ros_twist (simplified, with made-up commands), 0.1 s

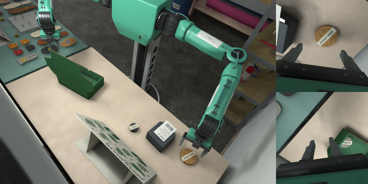R 489 -363 181, -1 -1 -100, -69 72 -1, 40. L 542 677 106, 11 1 -99, -7 100 0, 106. Base. Camera 1065 580 987, -58 -29 -76, -55 83 11

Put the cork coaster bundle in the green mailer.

right_twist: {linear: {x: 0.000, y: 0.000, z: 0.000}, angular: {x: 0.00, y: 0.00, z: 0.00}}
right_gripper: {position: 0.040}
left_twist: {linear: {x: -0.008, y: 0.038, z: -0.174}, angular: {x: 0.00, y: 0.00, z: 0.00}}
left_gripper: {position: 0.106}
cmd_vel: {linear: {x: 0.000, y: 0.000}, angular: {z: 0.00}}
